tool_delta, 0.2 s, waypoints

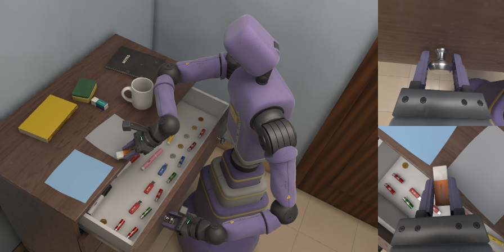R -89 929 670, -70 70 -11, -26 -12 96, 21. L 63 1089 523, -79 44 43, 48 0 88, 34. Camera 1136, 9 75 65, 99 -12 0

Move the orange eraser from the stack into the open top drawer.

R487456500510500488479 L498501495500500499466
